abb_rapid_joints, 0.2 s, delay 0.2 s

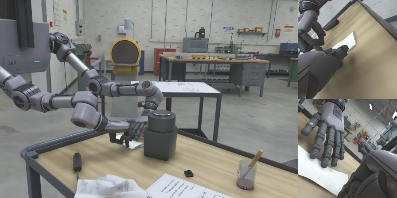R joints 44 -19 54 33 -59 -66, 694 60 855, 31 27 -91, 38 84 38, 0, tips 21 44 80, 20 46 124, 5 43 75, -11 40 66, -27 38 60. L joints 47 8 53 49 -92 -87, 640 223 818, 12 -10 -99, -9 99 -11, 30, tips 56 -104 74, 30 -143 97, 5 -153 102, -20 -145 97, -44 -122 85. Torso joints 409. Base. Camera 1282 -643 1267, -56 80 -23, 81 58 3
T_ROB_R: MoveAbsJ [44.1,-18.6,54.0,33.2,-59.2,-66.0], vmax, fine, tool0;
T_ROB_R: g_MoveTo 0.0;
T_ROB_R: Set_thumb [20.9,44.1,80.2];
T_ROB_R: Set_index [20.3,45.6,123.9];
T_ROB_R: Set_middle [5.0,43.4,74.6];
T_ROB_R: Set_ring [-11.3,39.8,66.4];
T_ROB_R: Set_little [-27.0,37.5,59.5];
T_ROB_L: MoveAbsJ [46.6,8.2,52.9,49.1,-91.5,-86.9], vmax, fine, tool0;
T_ROB_L: g_MoveTo 29.7;
T_ROB_L: Set_thumb [55.8,-103.6,74.2];
T_ROB_L: Set_index [30.3,-143.2,96.9];
T_ROB_L: Set_middle [5.0,-153.4,101.8];
T_ROB_L: Set_ring [-20.1,-144.9,96.9];
T_ROB_L: Set_little [-44.3,-122.4,85.2];
Set_torso [408.8];
Set_base [0.0,0.0,0.0];

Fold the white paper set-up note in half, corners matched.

T_ROB_R: MoveAbsJ [45.6,-18.4,51.0,33.1,-56.0,-66.5], vmax, fine, tool0;
T_ROB_R: Set_thumb [21.0,44.6,80.3];
T_ROB_R: Set_index [20.3,46.9,124.0];
T_ROB_R: Set_ring [-11.2,39.9,66.4];
T_ROB_L: MoveAbsJ [46.3,7.8,53.2,47.4,-91.7,-86.5], vmax, fine, tool0;
T_ROB_L: g_MoveTo 14.8;
T_ROB_L: Set_index [30.3,-143.0,97.5];
T_ROB_L: Set_middle [5.0,-145.2,109.7];
T_ROB_L: Set_ring [-19.9,-145.7,96.3];
T_ROB_L: Set_little [-44.8,-122.4,85.1];
